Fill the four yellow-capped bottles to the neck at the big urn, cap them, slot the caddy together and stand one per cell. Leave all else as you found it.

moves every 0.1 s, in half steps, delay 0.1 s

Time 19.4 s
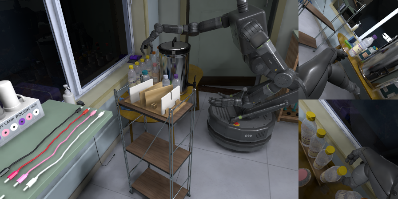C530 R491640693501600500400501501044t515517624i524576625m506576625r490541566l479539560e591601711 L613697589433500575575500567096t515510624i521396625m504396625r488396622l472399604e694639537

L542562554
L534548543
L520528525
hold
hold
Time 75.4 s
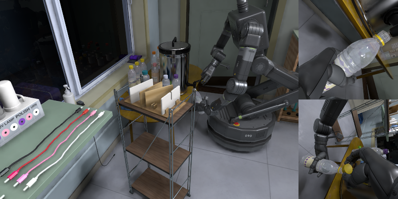C530 R598682623455587521458500409023t514528624i524566625m506567625r490543556l478542551e645652710 L593728630526507596592468477026t517480625i523427627m506452617r488447618l472410609e630654546

hold
hold
hold
hold
hold
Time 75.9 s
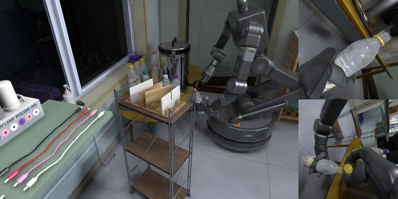C530 R598682623455587521458500409023t514528624i524566625m506567625r490543556l478542551e645652710 L593728630526507596592468477026t517480625i523427627m506452617r488447618l472410609e630654546

hold
hold
hold
hold
hold
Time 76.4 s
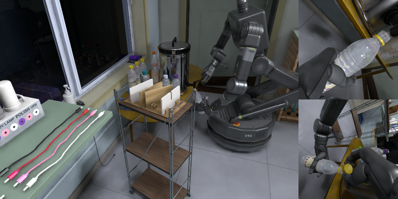C530 R598682623455587521458500409023t514528624i524566625m506567625r490543556l478542551e645652710 L593728630526507596592468477026t517480625i523427627m506452617r488447618l472410609e630654546

hold
hold
hold
hold
hold
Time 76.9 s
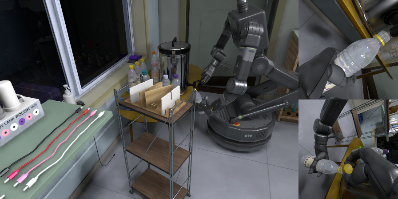C530 R598682623455587521458500409023t514528624i524566625m506567625r490543556l478542551e645652710 L593728630526507596592468477026t517480625i523427627m506452617r488447618l472410609e630654546

hold
hold
hold
hold
hold
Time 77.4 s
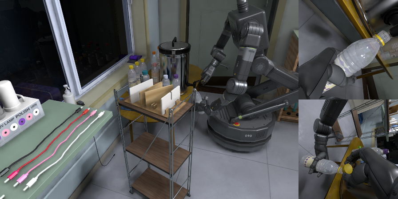C530 R598682623455587521458500409023t514528624i524566625m506567625r490543556l478542551e645652710 L593728630526507596592468477026t517480625i523427627m506452617r488447618l472410609e630654546

hold
hold
R496492505
R490484507
R487474509
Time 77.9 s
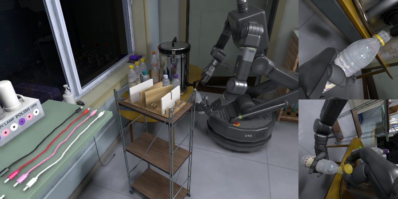C530 R598681623455587521458500409023t514528624i524566625m506567625r490543556l478542551e645652711 L593728630526507596592468477026t517480625i523427627m506452617r488447618l472410609e630654546

R486470507
R481470510500502500500
R479472511
R479476511
R481480510
